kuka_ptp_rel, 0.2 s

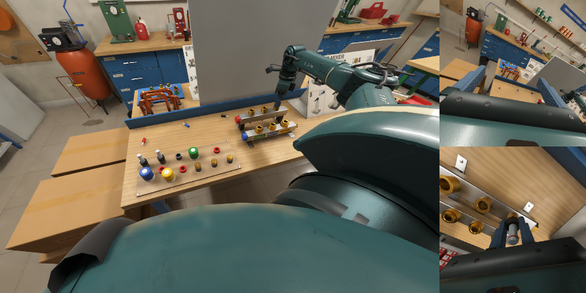R joints 71 71 -71 53 -95 87 -47, 441 -634 114, 1 0 -100, 46 -89 0, 26. L joints 69 45 -8 137 67 -96 -127, 406 193 509, 88 -42 -23, -36 -90 25, 110. Torso joints 482. Base. Head -35 50. Camera 93 -45 518, 53 -37 -76, -58 -82 0

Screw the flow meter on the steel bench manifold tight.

R: PTP_REL {A1 -0.05, A2 0.14, A3 0.17, A4 0.20, A5 -0.03, A6 -0.08, A7 21.71}
R: GRIP(17.5)
L: PTP_REL {A1 -0.22, A2 0.09, A3 0.21, A4 0.13, A5 0.07, A6 0.05, A7 -0.02}
